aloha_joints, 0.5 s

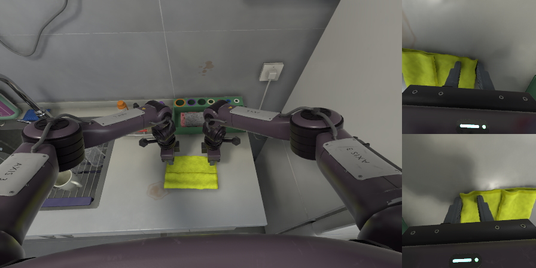R joints 64 9 -102 52 -63 -9 43, 502 -68 14, -4 0 -100, -100 -1 4, 30. L joints 64 14 -101 53 -63 -9 40, 514 108 14, -4 0 -100, 100 1 -4, 30. Torso joints 868. Base. Camera 128 -3 767, 56 -3 -83, -5 -100 0
[1.125, 0.240, -1.769, 0.928, -1.096, -0.151, 0.698, 0.27, 1.124, 0.158, -1.787, 0.914, -1.103, -0.154, 0.757, 0.27, 0.868, 0.000, 0.000, 0.000]

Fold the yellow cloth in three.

[1.120, 0.279, -1.767, 1.007, -1.074, -0.195, 0.726, 0.20, 1.118, 0.199, -1.787, 1.001, -1.082, -0.207, 0.791, 0.18, 0.868, 0.000, 0.000, 0.000]
